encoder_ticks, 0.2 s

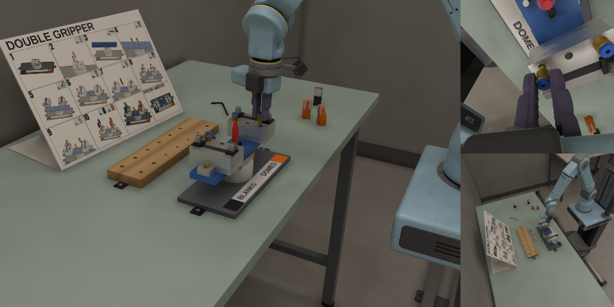R joints -15 28 -5 117 -6 40 -78, 494 87 138, 1 0 -100, 96 -26 0, 13. Torso joints 576. Base. Camera 97 1002 549, 41 -79 -45, -88 -47 2
1872,2372,1988,3381,1983,2500,1162,13,576,0,0,2048

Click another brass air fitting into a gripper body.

1873,2372,1989,3384,1983,2497,1163,0,576,0,0,2048
